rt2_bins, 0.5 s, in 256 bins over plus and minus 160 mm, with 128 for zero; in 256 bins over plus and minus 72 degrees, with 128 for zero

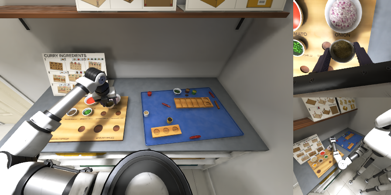R 645 222 97, 14 3 -99, 26 -96 1, 56. Base. Head 0 48. Camera 249 0 591, 67 0 -74, 0 -100 0

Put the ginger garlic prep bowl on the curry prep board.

0 117 168 125 128 128 130 140 128 128 128 128 128
